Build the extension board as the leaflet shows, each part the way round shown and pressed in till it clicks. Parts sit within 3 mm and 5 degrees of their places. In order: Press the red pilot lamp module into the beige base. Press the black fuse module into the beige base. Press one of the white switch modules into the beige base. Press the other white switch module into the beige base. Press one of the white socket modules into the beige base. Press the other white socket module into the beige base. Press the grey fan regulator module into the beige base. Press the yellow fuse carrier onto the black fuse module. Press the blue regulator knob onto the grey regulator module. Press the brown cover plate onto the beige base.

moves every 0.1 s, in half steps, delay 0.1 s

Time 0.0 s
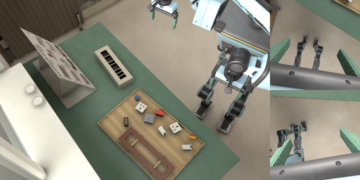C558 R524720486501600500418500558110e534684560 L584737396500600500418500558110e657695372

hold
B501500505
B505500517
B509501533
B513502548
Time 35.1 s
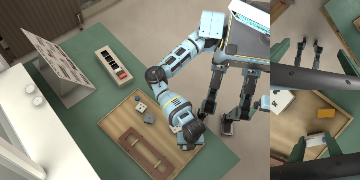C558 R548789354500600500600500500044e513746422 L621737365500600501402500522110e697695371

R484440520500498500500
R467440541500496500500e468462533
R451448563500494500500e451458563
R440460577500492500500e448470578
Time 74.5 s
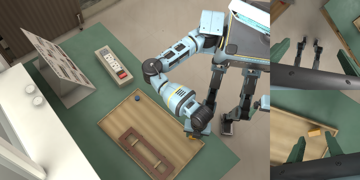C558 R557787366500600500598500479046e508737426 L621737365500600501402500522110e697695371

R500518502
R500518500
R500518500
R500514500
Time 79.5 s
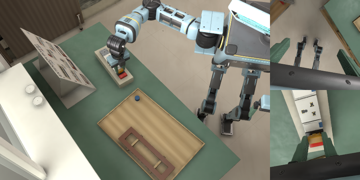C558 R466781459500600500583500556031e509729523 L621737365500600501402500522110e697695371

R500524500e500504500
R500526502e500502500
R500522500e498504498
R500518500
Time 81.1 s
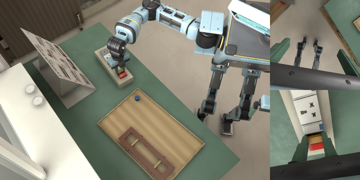C558 R466783459500600500583500556039e509729523 L621737365500600500402500522110e697695371

hold
hold
R500498500
R500484500
R503466496
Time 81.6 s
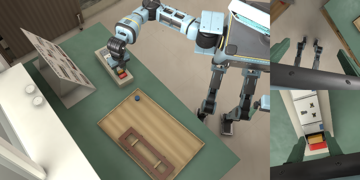C558 R466782459500600500583500556045e509729523 L621737365500600501402500522110e697695371

R514458480e490502486
R528460458500500500496
R541474436
R550486419
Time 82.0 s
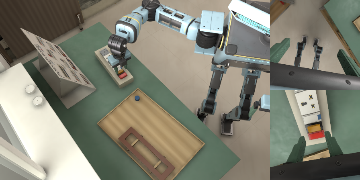C558 R470774453500600500583500556041e506729519 L621737365500600500402500522110e697695371

R553498414
R556506412
R555518416
R550528421
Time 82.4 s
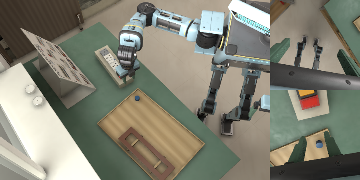C558 R483774434500600500583500556041e500728506 L621737365500600501402500522110e697695371

R536542443
R522552467
R511546486
R503532494
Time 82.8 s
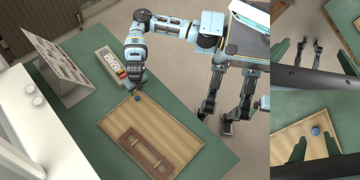C558 R490783423500600501583500556041e497729499 L621737365500600500402500522110e697695371

R500516500
hold
hold
hold
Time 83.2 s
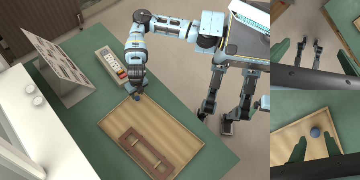C558 R490787423500600500583500556041e497729499 L621737365500600500402500522110e697695371

R498512502
R497524504
R500530502e500506502
R500530500e498508500
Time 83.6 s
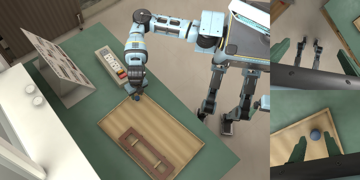C558 R490791423500600500583500556041e497729499 L621737365500600501402500522110e697695371

R500522500
R500514500
hold
hold
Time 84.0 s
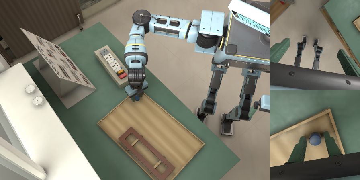C558 R490794423500600500583500556041e497730499 L621737365500600501402500522110e697695371

R500500500500498500460
hold
hold
hold
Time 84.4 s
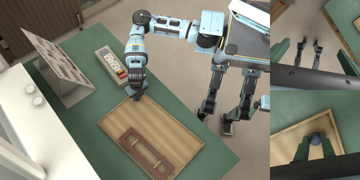C558 R490794423500600500583500556025e497730499 L621737365500600501402500522110e697695371

R500496500
R500480500
R498462502
R495444507
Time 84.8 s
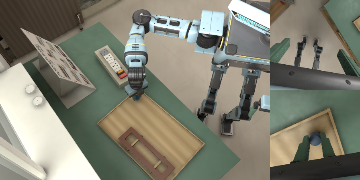C558 R489790423500600500583500556025e497729500 L621737365500600501402500522110e697695371

R489430514500502500500
R475428536
R462434558e517502545
R453446575e521506552
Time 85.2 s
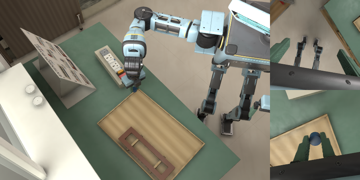C558 R484775431500600500583500556025e500729506 L621737365500600501402500522110e697695371

R445464582
R443476585
R442484587
R442490589e527484543
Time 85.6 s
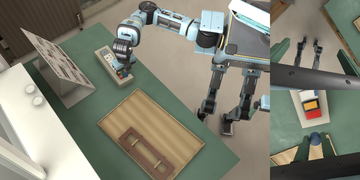C558 R472769450500600500583500556025e506729518 L621737365500600501402500522110e697694371

R440492589
R440494589
R442498587
R442502587502500500500
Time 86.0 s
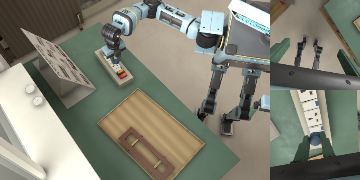C558 R459768469500600499583500556025e511726525 L621737365500600501402500522110e697695371

R442504589e512500514
R442508587e505504507
R443514585e502504502
R453522573
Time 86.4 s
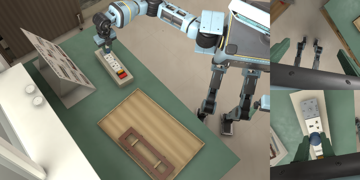C558 R446770489501600499583500556025e512726527 L621737365500600500402500522110e697694371

R464530555
R481532527
R495528507
R500516500
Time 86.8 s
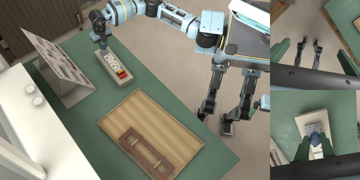C558 R441776496500600500583500556025e512727526 L621737365500600501402500522110e697694371

R500506500
hold
hold
R498506498
R499514496
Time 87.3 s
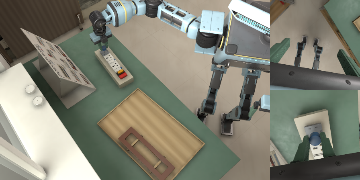C558 R441777496500600500583500556025e512727526 L621737365500600501402500522110e697694371

R499518496
R498518498
R500518500
R500520500e498512500
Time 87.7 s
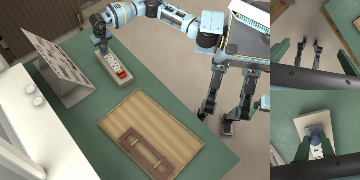C558 R441781496500600500583500556025e512728526 L621737365500600501402500522110e697694371

R500524500
R500526500
R500526500
R500524500
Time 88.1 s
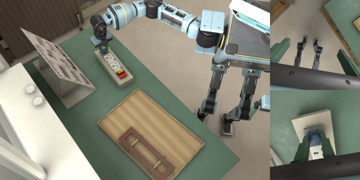C558 R441783496499600499583501556025e512729526 L622737365500600501402500522110e697694371

R500516500
R500506500
R500498500
R500492500
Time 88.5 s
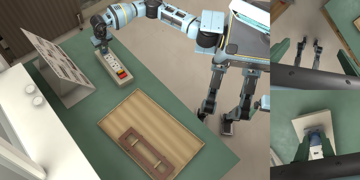C558 R441783496500600500583500556025e512729526 L621737365500600501402500522110e697694371

R500490500
hold
hold
hold
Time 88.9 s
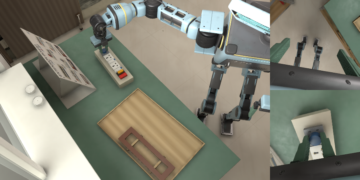C558 R441782495500600500583500556025e512728526 L621737365500600500402500522110e697694371

R500502500
R500506500500500500515
R500504500
hold
hold
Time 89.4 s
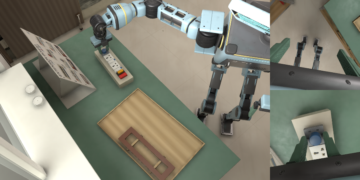C558 R441783496500600500583500556040e512729526 L621737365500600500402500522110e697694371

R500498500
R502482500
R502464498e496496497
R507450485e497494495
